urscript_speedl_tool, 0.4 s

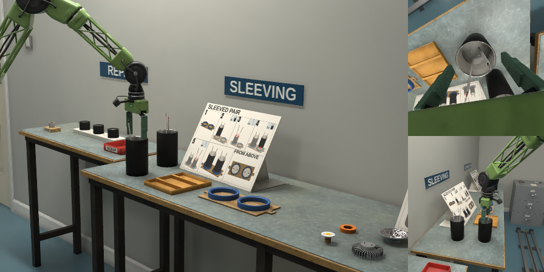R -260 463 2233, 0 100 0, -59 0 81, 104. Base. Camera 627, 0 21 98, 100 -1 0

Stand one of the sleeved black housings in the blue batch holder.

speedl(in_tool([0.000, 0.000, 0.053, 0.00, 0.00, 0.00]), a=5)
rq_move(0)
set_base([0.000, 0.000, 0.000])
